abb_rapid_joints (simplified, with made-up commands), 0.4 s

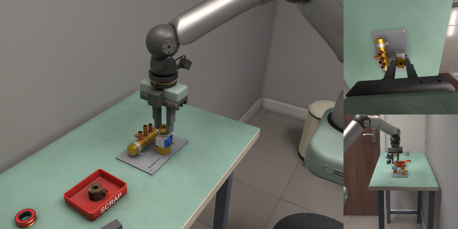R joints -37 41 19 74 -13 67 -33, 449 460 93, 0 0 -100, -100 0 0, 27. Torso joints 450. Camera 37 1046 560, 47 -71 -52, -83 -55 0
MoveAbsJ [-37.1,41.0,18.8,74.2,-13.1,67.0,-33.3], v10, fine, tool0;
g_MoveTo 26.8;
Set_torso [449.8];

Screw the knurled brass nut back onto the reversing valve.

MoveAbsJ [-43.7,40.0,7.5,74.5,-5.1,65.8,13.4], v150, fine, tool0;
g_MoveTo 0.2;
